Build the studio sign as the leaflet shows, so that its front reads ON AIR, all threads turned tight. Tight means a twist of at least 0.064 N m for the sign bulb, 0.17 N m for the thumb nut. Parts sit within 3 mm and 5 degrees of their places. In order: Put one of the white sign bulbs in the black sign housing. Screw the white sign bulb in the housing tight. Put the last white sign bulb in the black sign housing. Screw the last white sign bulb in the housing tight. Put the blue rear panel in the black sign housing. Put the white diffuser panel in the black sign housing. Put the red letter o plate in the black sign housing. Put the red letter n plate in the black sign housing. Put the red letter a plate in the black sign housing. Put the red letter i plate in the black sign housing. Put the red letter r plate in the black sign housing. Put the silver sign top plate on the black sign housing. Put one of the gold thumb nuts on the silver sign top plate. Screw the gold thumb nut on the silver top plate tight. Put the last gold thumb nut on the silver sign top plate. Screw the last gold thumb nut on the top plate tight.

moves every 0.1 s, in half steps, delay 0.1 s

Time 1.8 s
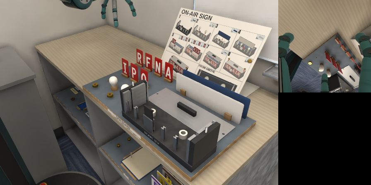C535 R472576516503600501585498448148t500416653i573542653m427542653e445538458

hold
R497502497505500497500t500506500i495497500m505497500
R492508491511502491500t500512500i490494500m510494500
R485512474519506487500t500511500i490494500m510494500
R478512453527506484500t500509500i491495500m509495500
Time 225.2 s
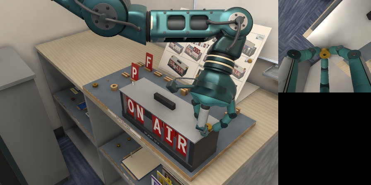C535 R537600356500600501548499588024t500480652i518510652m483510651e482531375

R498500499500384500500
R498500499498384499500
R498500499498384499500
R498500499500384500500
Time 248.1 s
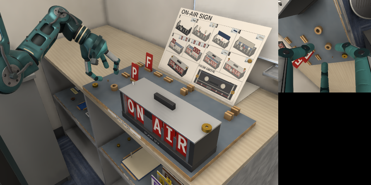C535 R463602439523595521407515533056t500464652i531518653m469518652e413562371

R439542578481478524500
R446548568481482524500
R456552555480488522500
R474548534485494515500
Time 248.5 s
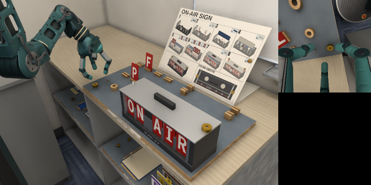C535 R448613457501600508401500513056t500464652i531518653m469518652e418562393

R488538517491498511500
R496520505495500507500
hold
hold
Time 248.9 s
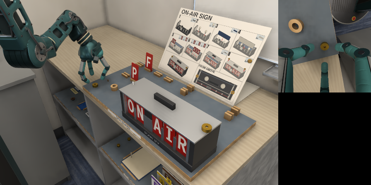C535 R445620461494600500401494512056t500464652i531518653m469518652e419561398

hold
R502500501
R504500502 B499500500
R505500502 B497500500
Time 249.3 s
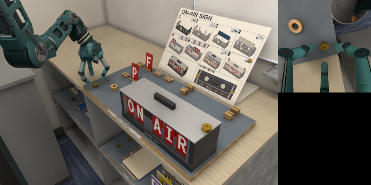C535 R445620461494600500401494512056t500464652i531518653m469518652e419561397

R507500503 B495500500
R512500503 B494500500
R514500504 B492500500
R517500505 B490500500
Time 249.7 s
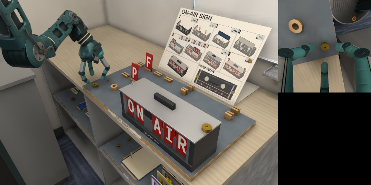C535 R445620460494600501401494512056t500464652i531518653m469518652e417561398

R520500509 B489500500
R522498510 B488500500
R525498509 B487500500
R526500509 B486500500
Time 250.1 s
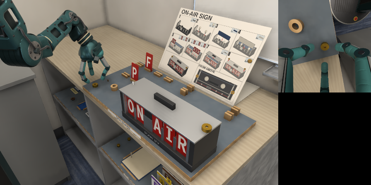C535 R445620461494600500401494512056t500464652i531518653m469518652e414560399

R528500510 B485500500
R528500510 B484500500
R528500510 B484500500
R530500511 B484500500
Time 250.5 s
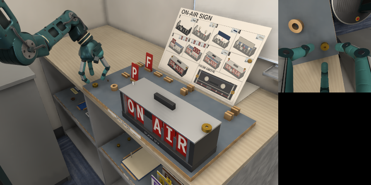C535 R445620460494600500401494512056t500464652i531518653m469518652e410559400

R532498512 B484500500
R530500511 B484500500
R528500510 B484500500
R528500510 B485500500
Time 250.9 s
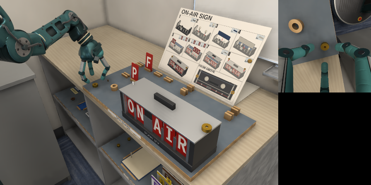C535 R445620460494600500401494512056t500464652i531518653m469518652e407557401

R526498509 B486500500
R525500509 B487500500
R523500508 B488500500
R518500508 B489500500
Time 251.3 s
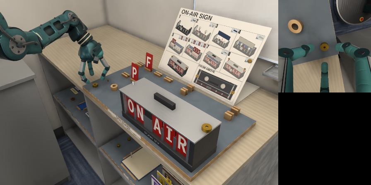C535 R445620460494600500401494512056t500464652i531518653m469518652e404555402

R517500505 B491500500
R514500504 B493500500
R511500505 B494500500
R507500503
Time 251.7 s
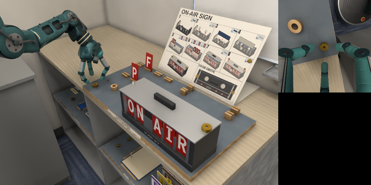C535 R445620460494600501401494512056t500464652i531518653m469518652e402554403

R504500502 B498500500
hold
hold
hold
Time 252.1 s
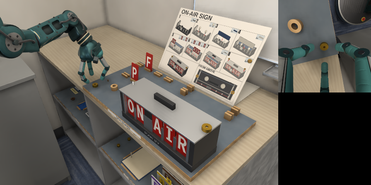C535 R445620460494600501401494512056t500464652i531518653m469518652e402554403

R500518500t500505500i495497500m504498500
R498538499t500511500i490494500m509495500
R498542499t500512500i489494500m510494500
R500534500t500512500i489494500m510494500
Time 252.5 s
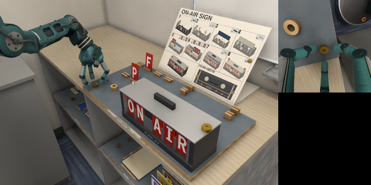C535 R445626460494600500401494512038t500473652i524514653m475514652e403554404

R499518502t500505500i495497500m510494500
R500506500t500505500i495497500m504498500
Rt500504500i496498500m504498500
Rt500503499i495497498m503499499
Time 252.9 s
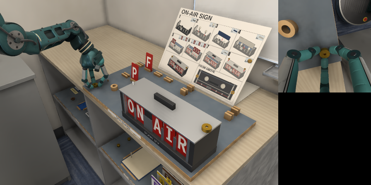C535 R445629460494600501401494512024t500480652i518510653m483510652e403553405

Rt500508496i489494494m510494495
Rt500509495i487493493m511494494
Rt500508496i490494494m509495495
Rt500507497i490494495
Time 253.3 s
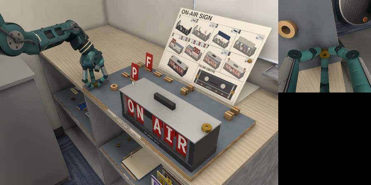C535 R445629460494600500401494512019t500482651i516509652m485509651e403553405

hold
Rt500508496i489493494m510494495
hold
hold
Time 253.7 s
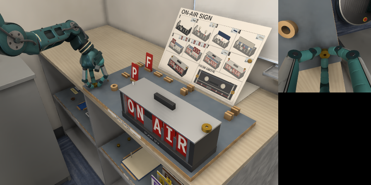C535 R445629460495600501401494512019t500482651i516509652m485509651e403553405

R500480500
R501464498501500498500i488493494
R506460492510500493500t500509496
R511464481517498486500i487492493m512493494
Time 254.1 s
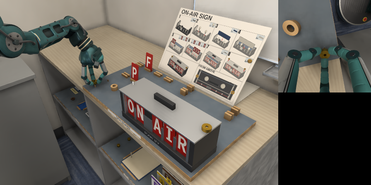C535 R445624460496600502401496512019t500482651i516509652m485509651e402554403

R518466469522498479500t500511495i485491491m513492492
R525466463524498476500t500512494i483490490m515491491
R529466458524496471500t500513494i483489490m516490491
R533466455522492470500
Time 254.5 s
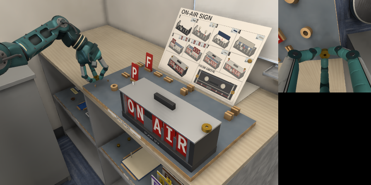C535 R451615453515597520401513510018t500482651i515509652m485508651e394561385

R540462450514488473500i482489489
R548456445503486477500
R557450440495484482500
R566448435489482486500
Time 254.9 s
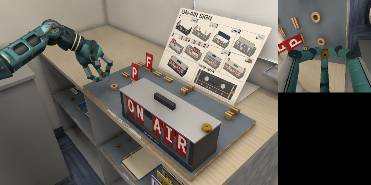C535 R461606441528592527404529501018t500483651i515509652m485508651e389563373

R568450434486482487500i483489490m515491491
R566452435482482490500
R559460445479486504500
R554466456476490520500
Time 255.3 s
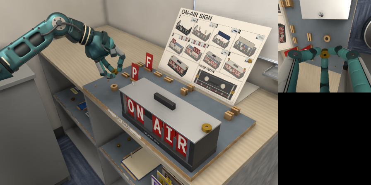C535 R474597428530593521407533487018t500483651i515509652m485508651e389563372

R550472465475492526500
R547476468478492530500t500511495i485490491m513492492
R541482470480494531500t500509496i487491493m511493494
R536486472483496528500i488492493m510494494
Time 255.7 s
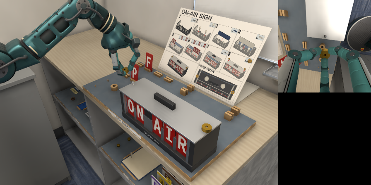C535 R485591419506600505403507476018t500482651i515509652m485509651e410558383

R527494479489500521500t500508497i489492494m510494495
R517500486494500515500i489492494m510494495
R507502494497500507500i489492494
Ri489492494m510494495
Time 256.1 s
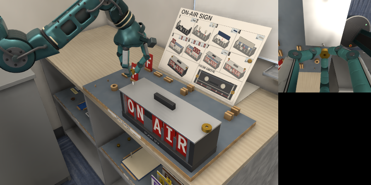C535 R488590416494600499403494476019t500482652i516509652m485509651e419555385

Ri489492494m509494495
Ri490492494
R500502500i490493494
R502514501i490493495m509494496
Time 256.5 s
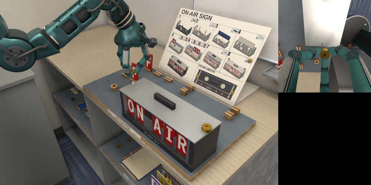C535 R488590416495600499403494476019t500482652i516509652m485509651e419555385

R504526502499500497500t500508497i490492495m508494496
R502530501i490492495m508494496
R500528500501500498500i490492494m509494495
R500522500t500507497i490493495m508495496
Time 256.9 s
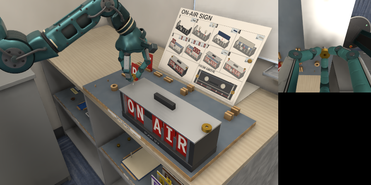C535 R489596416496600498403495476019t500482652i516509652m485509651e417555385

R501514498i491493495
Ri491493495m507495496
R500502500i492493495m507495496
Rt500506497i492493496
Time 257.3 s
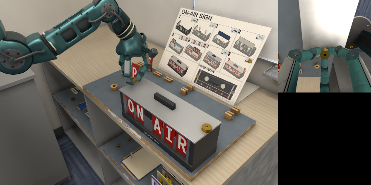C535 R489598416496600499403496476019t500482652i516509652m485509651e417556384

Ri492493496
R500500500i492493496
R500504500t500507497i491493495
R500508500500506500500i491492495
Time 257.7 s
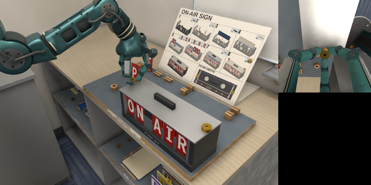C535 R489599416496600499403496476019t500482652i516509652m485509651e416556384

R500506500500526500500i491492494m508495496
R498502499500552500500t500508496i490492494m509494495
R498502499500580500500i491492495m508494496
R498502499500600500500i490492494m509494495
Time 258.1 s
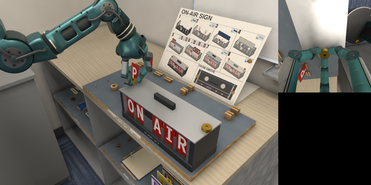C535 R489599416496600501401496512019t500482652i515509652m485509651e417555387

R498502499499610502500t500511495i488490493m512492494
R498502499499612502500t500513494i485489491m514491492
R497500501498612499500t500514493i484488490m516490491
R497500501498608499500i484488490m516490491
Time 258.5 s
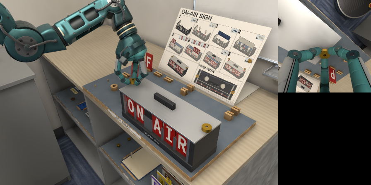C535 R489599416498600504442496581018t500482651i515509651m485509651e424550393

R497500501499590502500i484489490m516490491
R497500501499568502500i485489491m515490491
R497500501500536500500t500513494i485489491m515490491
R497500501500512500500i485489491m515490491
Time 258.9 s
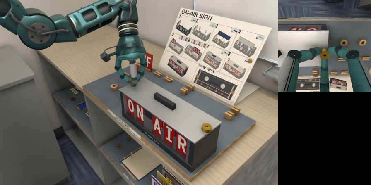C535 R489599416500600504488496599018t500483651i515509651m485509651e430545397

Ri484489491m515490491
Ri485489491m515490491
Rt500510495i488491493m512492493
R497500501502496501500t500503498i496497498m504497498
R497500501500490500500t500499500i501500500m499500500
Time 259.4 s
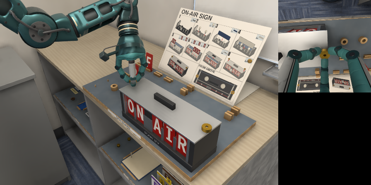C535 R489599416500600503490497599019t500482651i515509651m485509651e431545397

R499500502500470500500t500499500i501501500
R499500502500446500500t500498500i502501500m499501500
R499500502498418499500i502501500m499501500
R500500500496396498500t500499500
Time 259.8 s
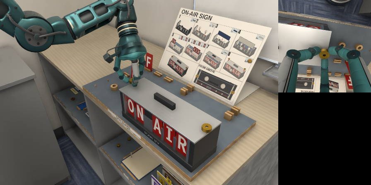C535 R489599416498600503463496593023t500480652i517510652m482510652e428547396

R503500499497388497500
R503500499498386495500
R501500498500386496500
R501500498501390498500t500499500i502501500m499501500
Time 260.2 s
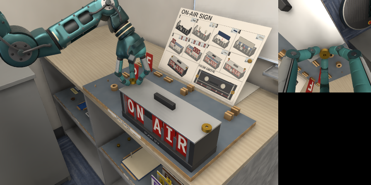C535 R489600416499600500403499524025t500479652i518510652m482510652e416555387

R501500498500408500500
R501500498500432500500t500498501m498501501
R501500498501462498500i501501501
hold
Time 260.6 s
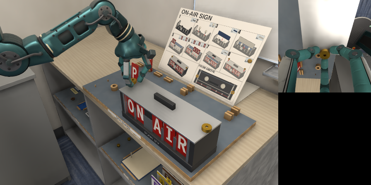C535 R489599416500600499404500472029t500477652i520511652m480511652e414557383

R500500500
hold
Rt500503500i497498500m502499500
R500500500499502502500t500505500i495497500m504498500
R500500500499504502500t500501500i499499500m501499500
